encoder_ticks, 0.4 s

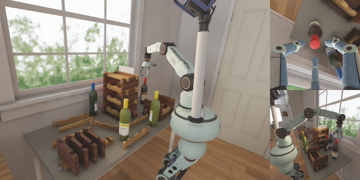R joints 41 48 52 4 77 -117, 490 -428 330, -1 1 -100, 25 97 0, 57, tips 0 -37 147, 32 18 147, -32 19 147. Torso joints 303. Base. Camera -82 1073 663, 40 -87 -30, -90 -43 7
2517,2593,2636,2091,2919,712,57,0,-37,147,32,18,147,-32,19,147,303,0,0,2048

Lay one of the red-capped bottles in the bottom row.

2517,2614,2618,2094,2913,714,57,0,-37,147,32,19,147,-32,19,147,303,0,0,2048
